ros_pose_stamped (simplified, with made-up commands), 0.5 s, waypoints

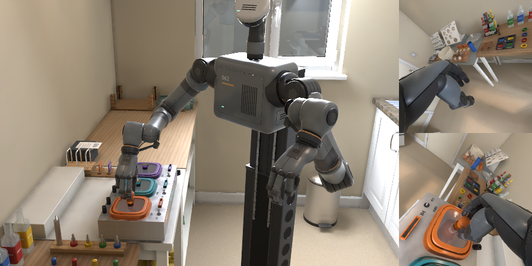R 503 -175 1014, 0 -1 -100, 82 57 -1, 34, tips 17 21 124, 26 72 125, 6 72 125, -13 42 61. L 455 436 1239, 0 -1 -100, -100 -1 0, 36, tips 17 -20 124, 26 -73 124, 6 -73 124, -13 -40 67. Base. Camera 1254 956 1767, -65 -67 -36, -72 69 1
right_pose: {position: {x: 0.5031, y: -0.1746, z: 1.0135}, orientation: {x: 0.466, y: 0.885, z: -0.004, w: 0.001}}
right_gripper: {position: 0.0344}
right_thumb: {thumb_x: 0.0168, thumb_y: 0.0212, thumb_z: 0.1236}
right_index: {index_x: 0.0258, index_y: 0.0722, index_z: 0.1247}
right_middle: {middle_x: 0.0056, middle_y: 0.0720, middle_z: 0.1246}
right_ring: {ring_x: -0.0134, ring_y: 0.0416, ring_z: 0.0606}
left_pose: {position: {x: 0.4551, y: 0.4363, z: 1.2393}, orientation: {x: 0.709, y: -0.705, z: 0.003, w: 0.003}}
left_gripper: {position: 0.0360}
left_thumb: {thumb_x: 0.0166, thumb_y: -0.0205, thumb_z: 0.1239}
left_index: {index_x: 0.0259, index_y: -0.0728, index_z: 0.1244}
left_middle: {middle_x: 0.0056, middle_y: -0.0731, middle_z: 0.1242}
left_ring: {ring_x: -0.0131, ring_y: -0.0405, ring_z: 0.0667}
base: {forward: 0.0000, left: 0.0000, turn_left: 0.000}

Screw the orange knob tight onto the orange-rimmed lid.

right_pose: {position: {x: 0.5047, y: -0.1780, z: 1.0142}, orientation: {x: -0.058, y: 0.998, z: -0.003, w: -0.001}}
right_gripper: {position: 0.0347}
right_thumb: {thumb_x: 0.0169, thumb_y: 0.0207, thumb_z: 0.1236}
right_index: {index_x: 0.0255, index_y: 0.0723, index_z: 0.1247}
right_middle: {middle_x: 0.0056, middle_y: 0.0716, middle_z: 0.1246}
right_ring: {ring_x: -0.0133, ring_y: 0.0404, ring_z: 0.0658}
left_pose: {position: {x: 0.4550, y: 0.4358, z: 1.2394}, orientation: {x: 0.709, y: -0.705, z: 0.003, w: 0.002}}
left_gripper: {position: 0.0365}
left_thumb: {thumb_x: 0.0165, thumb_y: -0.0205, thumb_z: 0.1239}
left_index: {index_x: 0.0259, index_y: -0.0731, index_z: 0.1244}
left_middle: {middle_x: 0.0056, middle_y: -0.0738, middle_z: 0.1243}
left_ring: {ring_x: -0.0132, ring_y: -0.0404, ring_z: 0.0668}
